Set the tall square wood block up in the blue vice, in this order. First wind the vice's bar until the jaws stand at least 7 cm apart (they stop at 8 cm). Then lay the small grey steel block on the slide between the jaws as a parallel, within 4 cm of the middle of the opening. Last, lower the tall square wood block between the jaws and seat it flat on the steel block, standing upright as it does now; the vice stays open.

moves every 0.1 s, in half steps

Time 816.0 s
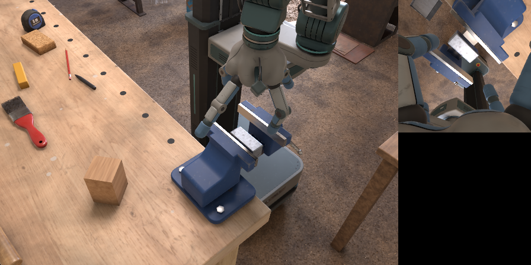C547 R523621378500600500439500579105t500438657i626500636m500562657r388500647e561573437

Rr514500509
Rr515500508
Rr515500507
Rr515500507
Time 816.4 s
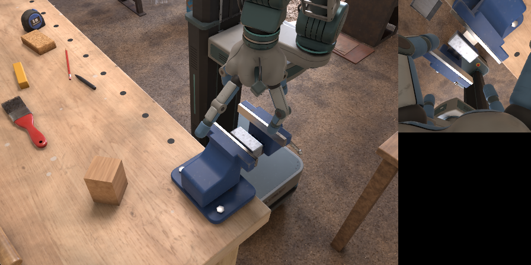C547 R523621378500600500439500579105t500438657i626500636m500562657r405500657e561573437

Rr516500506
Rr516500505
Rr516500504
Rr516500503
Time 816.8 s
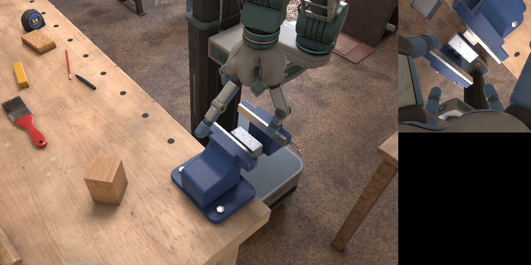C547 R523621378500600500439500579105t500438657i626500636m500562657r424500663e561573437

R493496499496498502500r516500503
R478490501492492506500r516500502
R458482502486486512500r516500501
R442476501480482518500r516500500
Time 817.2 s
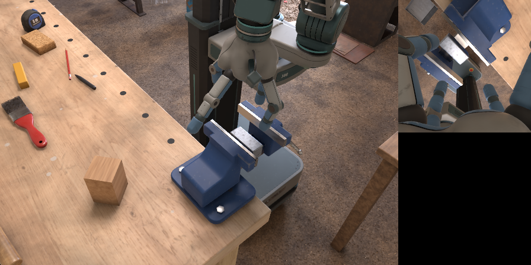C547 R517618378494600493433501574105t500438657i626500636m500562657r443500665e561572439

R435476501476478519500r516500500
R431478503476478519500r516500499
R428482502475478520500r516500498
R428486502475478520500r516500497
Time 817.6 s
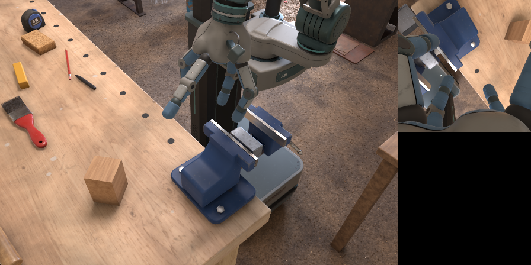C547 R502614378482595473422503562105t500438657i626500636m500562657r462500664e559569447

R428488502475478520500r516500497
R426494501474478519500r516500496
R423502500473478517500r515500495
R421508501473478517500r515500494
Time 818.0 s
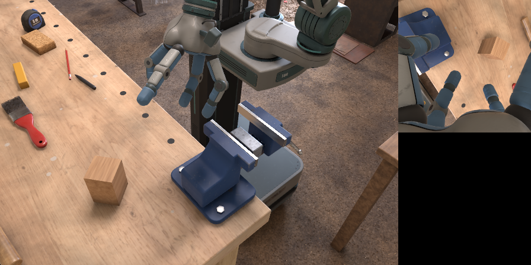C547 R486613377476585453412502548105t500438657i626500636m500562657r480500659e555569452

R418518503472478515500r515500494
R415532502471478513500r514500493
R411546502473478512500r514500492
R410560500472478511500r513500492
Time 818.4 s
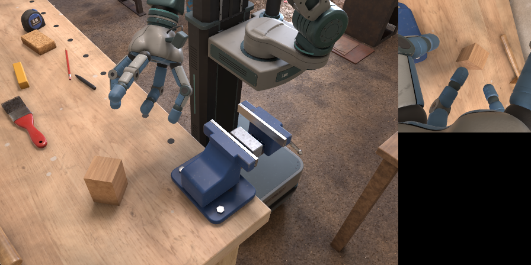C547 R468620377478572434405500532105t500438657i626500636m500562657r497500651e543573455

R412564501472478508500r513500491
R422560503474482507500r512500491
R437546502480486506500r512500490
R457534500486488503500r511500489
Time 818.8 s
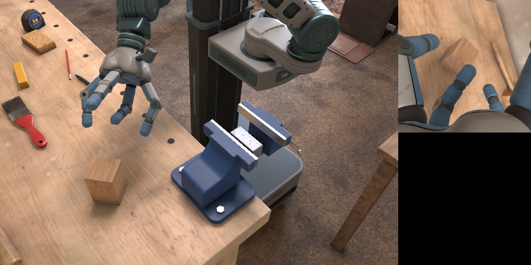C547 R453630377484559421402500520105t500438657i626500636m500562657r512500640e524583455

R475520500492492502500r511500489
R488510499r508500491
R500502500498500501500r505500492
Rr503500494
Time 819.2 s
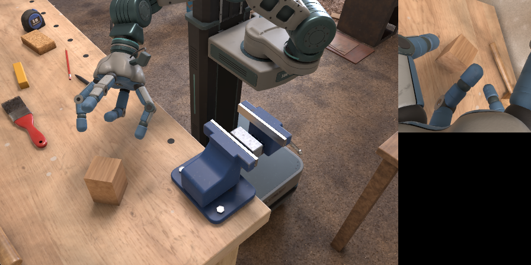C547 R451632377485557419402500518105t500438657i626500636m500562657r521500629e519586455

Rr502500495
R499502498r502500495
R496514484r502500495
R492530468r501500495
R491544457500502500500r501500495
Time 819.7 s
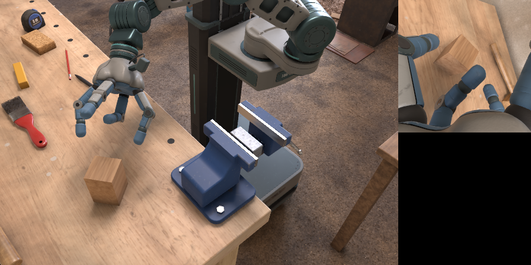C547 R450635374485557419402500518105t500438657i626500636m500562657r523500623e518588453

R489546454r501500495
R492544455r501500495e486532474
R492542459r501500495e485536476
R494534467r500500495e490528481
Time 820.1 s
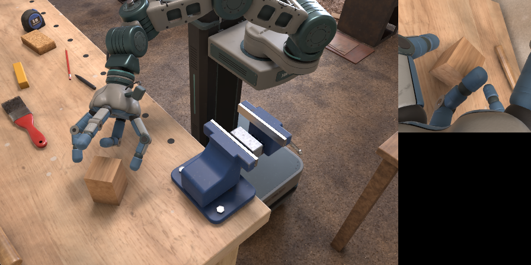C547 R448645364485557419402500518105t500438657i626500636m500562657r524500617e515595448

R496526475r500500495e494518485
R498514488r500500495e498508492
R500504496r500500495
Rr500500494
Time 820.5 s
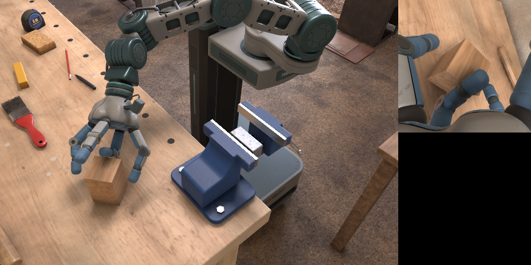C547 R448648361485556419402500519105t500438657i626500636m500562657r524500611e514597446

Rr500500495
Rr500500495
Rt500519501m500487501r500500495
Rm500489501r500500495
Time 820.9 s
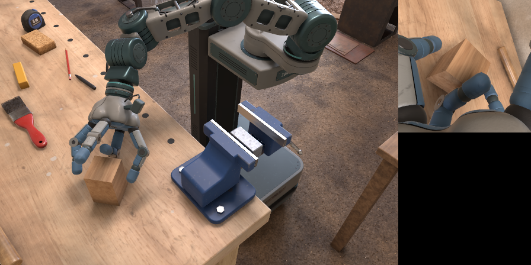C547 R448648361484556419402500519090t500448658i626500636m500557658r524500604e514597446

Rt500519500m500489501r499500495
Rt500511499m500489500r499500495
Rt500507499m500489500
Rm500489500
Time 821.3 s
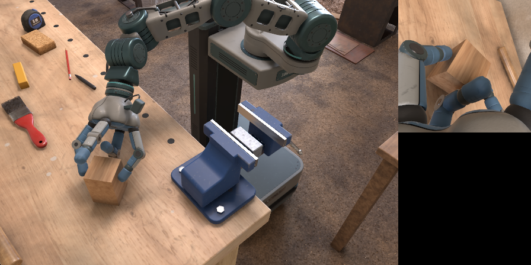C547 R448648361485556419402500519063t500462658i626500636m500544659r524500598e514597446

Rt500504500m500489500
Rt500505499m500489499
Rt500505499m500489498
Rm500488498
Rt500505498
Rt500506498m500489497
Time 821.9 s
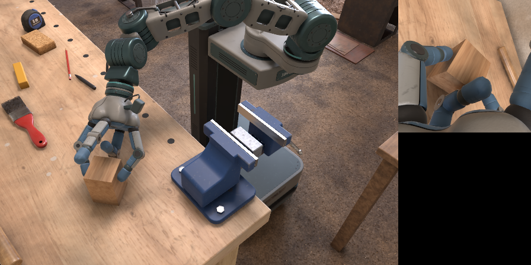C547 R448648361484556419402500519055t500462658i626500636m500537659r523500598e514597446

hold
R500496500t500508497
R501472502
R504444503
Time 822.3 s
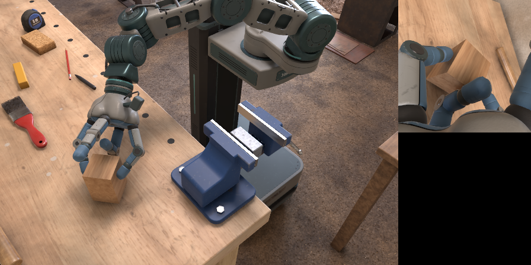C547 R448645361484557419402500519055t500463657i626500636m500537659r523500598e514596446

R518418504499504503500
R536406508500510504500
R563408512499514507500
R579420517498518510500
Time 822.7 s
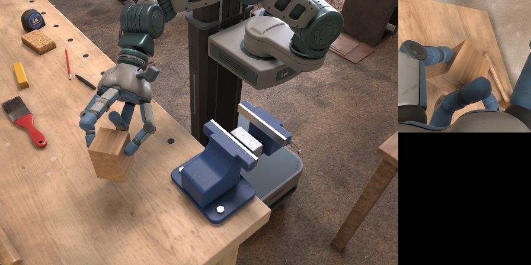C547 R457627363476555420404496526055t500463657i626500636m500538659r523500598e526585449

R590430520499522512500
R595434522499524512500
R598438523499524512500e632430548
R598444523500524509500e626432546
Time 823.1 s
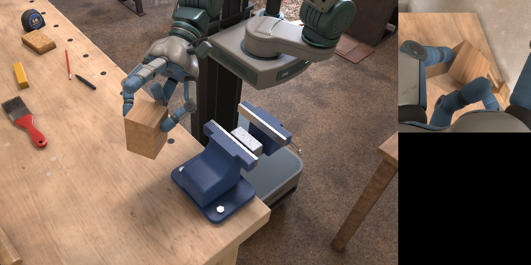C547 R476613367459552425410489542055t500463657i626500636m500538659r523500598e554571459

R603454522501526506500
R605462523499528503500
R610470523499530498500
R610482523499532494500
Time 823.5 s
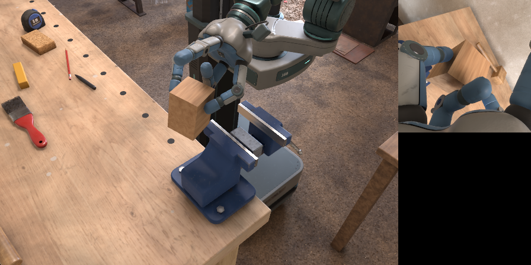C547 R498606373445551434420490559055t500463657i626500636m500538659r523500598e577562470

R612496524499532489500
R611506525498532488500
R602516521497532486500
R586526518500528487500
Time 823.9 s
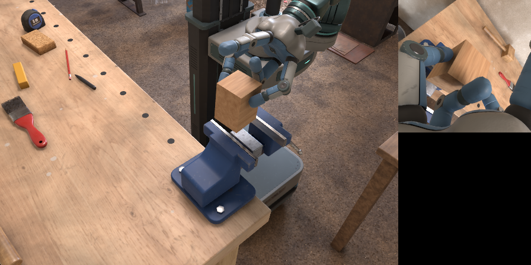C547 R520608378436555446435499576055t500463657i626500636m500538659r523500598e588560477

R553534510500516491500
R522536504
R504526500502502499500
hold
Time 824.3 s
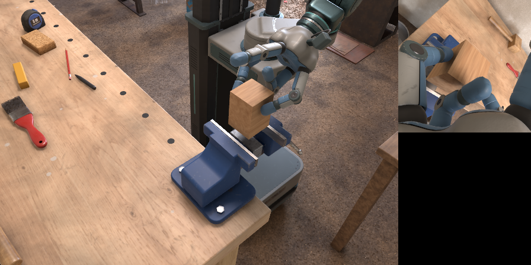C547 R525614379435557449438500579055t500463657i626500636m500538659r523500598e590560476

hold
hold
R502518499500502500500
R504534498
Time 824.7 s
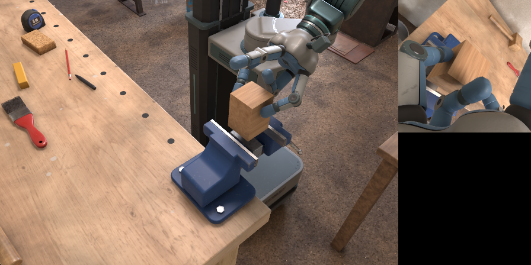C547 R525616379435557450439500579055t500463657i626500636m500538659r523500598e590561475

R504540498
R500534500
R498526501
R500518500
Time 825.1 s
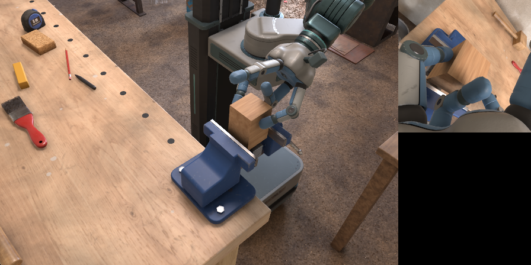C547 R525623379435557450439500579055t500463657i626500636m500538659r523500598e590562473

R500510500
hold
hold
Rt500487500m500511500
Rt500479502m500515502
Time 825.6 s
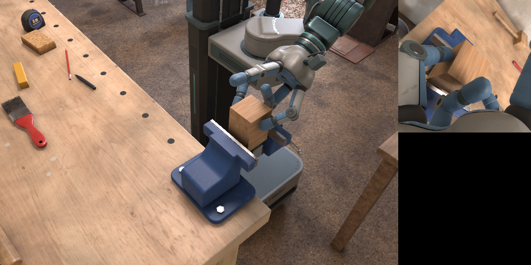C547 R525624379435557450439500579058t500461657i626500636m500538659r523500598e590562472

Rt500476502m500516502
Rt500480499m500512500
Rt500492499m500508498
Rt500499499m500506497
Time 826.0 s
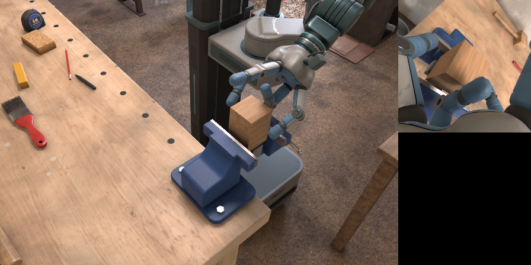C547 R525624379435557450439500579101t500435657i626500636m500555660r523500598e590562472

Rm500507498
Rt500502500
Rm500504499
hold
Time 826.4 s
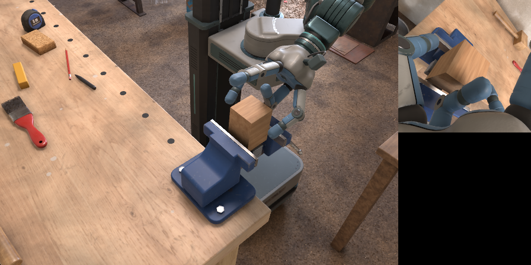C547 R525624379435557450439500579104t500437657i626500636m500561658r523500598e590562472

hold
R512486510
R523468517
R532454526
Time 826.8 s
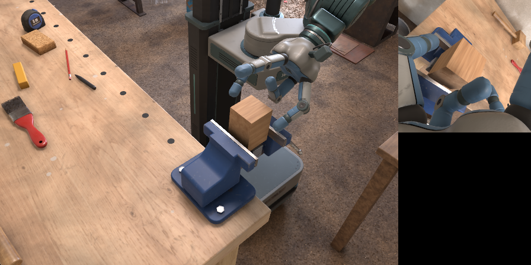C547 R528619381435557450439500579106t500438657i626500636m500562658r523500598e591561475

R536448529
R542446532
R546444535
R543448534500502500500
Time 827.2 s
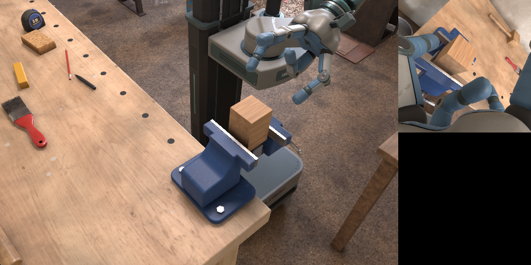C547 R537608388435556450439500579106t500438657i626500636m500562657r523500598e594559485

R538454529
R529466521
R519478515
R508490507
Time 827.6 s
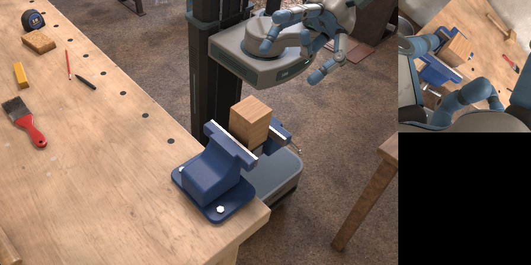C547 R543602392435557450439500580106t500438657i626500636m500562657r523500598e595558491

hold
R500500500
hold
hold
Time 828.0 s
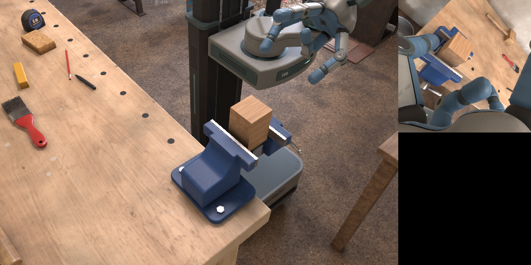C547 R543601393434557450440500580106t500438657i626500636m500562657r523500598e595558491

hold
hold
hold
hold
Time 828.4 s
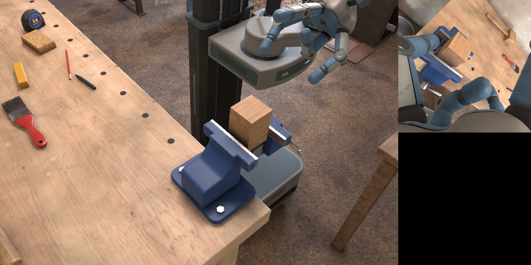C547 R543601393434557450440500580106t500438657i626500636m500562657r523500598e595558491

done
